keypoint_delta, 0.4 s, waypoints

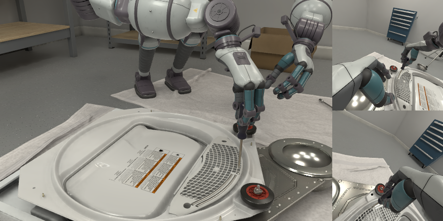R 193 324 685, 2 100 0, 23 0 -97, 14, tips 21 40 153, 33 76 154, 8 73 154. L 332 317 875, -69 70 -17, -24 0 97, 46, tips 21 -25 153, 34 -91 155, 9 -92 154. Camera 600, 0 41 91, 100 0 0

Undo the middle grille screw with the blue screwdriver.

R500500501518500479477500514t501518495i497486495m500492497 L499500499499500506501500497t500501500i500500500m500500500
